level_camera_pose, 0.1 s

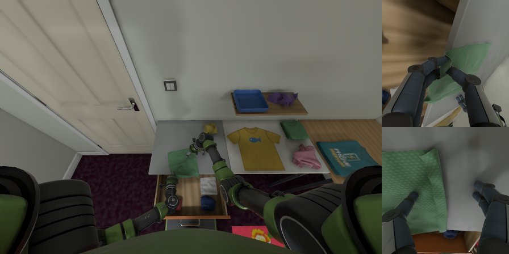R 36 940 392, 3 100 1, 97 -3 24, 107, tips 0 -63 145, 12 61 147, -12 62 147. L -117 932 230, 0 84 54, -21 -53 82, 0, tips 0 0 144, 12 -6 147, -12 -4 147. Base. Head 0 55. Camera 1758, 0 82 57, 100 0 0
R509735348503600501597497524107t500500500i500500500m500500500 L471733307500584554479447582000t500500500i500500500m500500500 B500500500 E500500

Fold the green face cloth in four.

Ri500501500 L470735304494574567480434572000t500472480i500526485m500524486
